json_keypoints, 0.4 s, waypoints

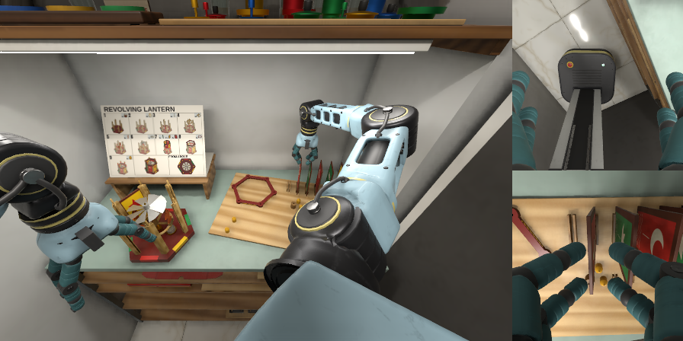R 243 -739 992, 0 -9 -100, -95 -31 3, 18, tips 19 -17 131, 19 17 131, -19 17 131, -19 -18 131. L 403 -80 1114, 0 0 -100, 0 -100 0, 112, tips 19 66 131, 19 -66 131, -19 -66 131, -19 66 131. Base. Head -60 39. Camera 96 -78 1458, 39 -67 -63, -86 -50 0
{"right": {"points": [243.2, -727.9, 1111.9, 261.3, -732.7, 991.9, 224.7, -744.5, 993.0], "thumb": [18.8, -17.4, 130.8], "index": [18.6, 17.3, 130.6], "middle": [-18.6, 17.3, 130.8], "ring": [-18.6, -17.6, 130.9]}, "left": {"points": [403.6, -80.3, 1234.1, 403.3, -145.9, 1114.0, 403.3, -14.2, 1114.3], "thumb": [18.6, 66.1, 131.0], "index": [18.6, -66.1, 131.0], "middle": [-18.6, -66.1, 131.0], "ring": [-18.6, 66.1, 131.0]}, "base": [0.0, 0.0, 0.000], "head": [-1.044, 0.684]}

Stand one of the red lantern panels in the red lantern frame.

{"right": {"points": [250.3, -727.9, 1080.3, 268.2, -732.4, 960.2, 231.6, -744.2, 961.3], "middle": [-18.6, 17.4, 130.7], "ring": [-18.6, -17.2, 130.9]}, "left": {"points": [403.6, -80.4, 1234.0, 403.4, -146.0, 1113.9, 403.4, -14.3, 1114.2]}, "base": [0.0, 0.1, 0.000], "head": [-1.041, 0.685]}
